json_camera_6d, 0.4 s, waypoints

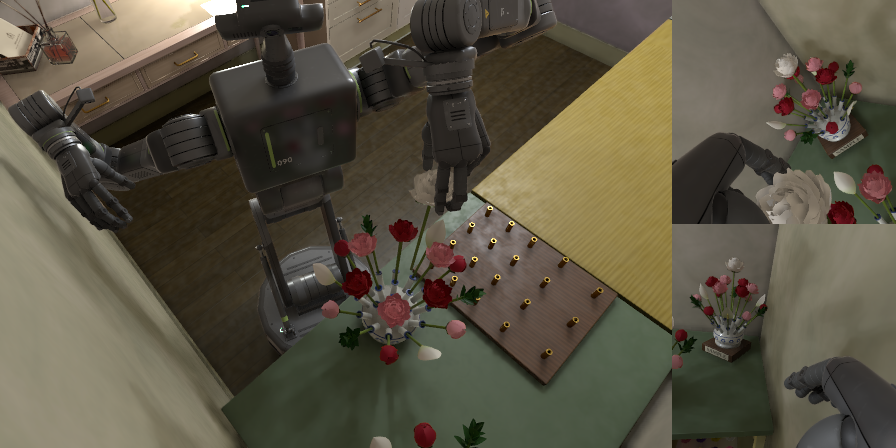R -420 -46 856, 54 53 65, 26 63 -73, 96, tips 15 -12 123, 21 106 124, 4 106 125, -13 107 122, -28 104 102. L 153 -64 649, 3 56 83, -19 -81 55, 67, tips 15 -9 125, 23 -92 128, 6 -89 126, -10 -43 56, -22 -42 51. Base. Camera 1092, -3 -55 -83
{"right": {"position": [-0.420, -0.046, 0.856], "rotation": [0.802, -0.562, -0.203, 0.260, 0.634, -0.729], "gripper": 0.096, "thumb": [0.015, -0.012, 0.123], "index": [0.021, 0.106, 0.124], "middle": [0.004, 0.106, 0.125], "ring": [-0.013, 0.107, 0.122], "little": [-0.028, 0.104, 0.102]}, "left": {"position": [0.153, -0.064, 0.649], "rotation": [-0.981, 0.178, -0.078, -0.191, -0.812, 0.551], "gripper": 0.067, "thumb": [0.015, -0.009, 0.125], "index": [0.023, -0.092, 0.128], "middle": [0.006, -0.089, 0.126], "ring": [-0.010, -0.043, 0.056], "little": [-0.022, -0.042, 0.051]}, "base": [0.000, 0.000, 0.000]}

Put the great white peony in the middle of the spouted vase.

{"right": {"position": [-0.420, -0.046, 0.856], "rotation": [0.802, -0.562, -0.203, 0.260, 0.634, -0.728], "gripper": 0.096, "thumb": [0.015, -0.012, 0.123], "index": [0.021, 0.106, 0.124], "middle": [0.004, 0.106, 0.125], "ring": [-0.013, 0.107, 0.122], "little": [-0.028, 0.104, 0.102]}, "left": {"position": [0.127, 0.003, 0.753], "rotation": [-0.986, 0.153, -0.060, -0.161, -0.822, 0.546], "gripper": 0.052, "thumb": [0.016, -0.020, 0.125], "index": [0.024, -0.093, 0.127], "middle": [0.006, -0.084, 0.125], "ring": [-0.010, -0.043, 0.055], "little": [-0.021, -0.041, 0.052]}, "base": [0.000, 0.000, 0.000]}
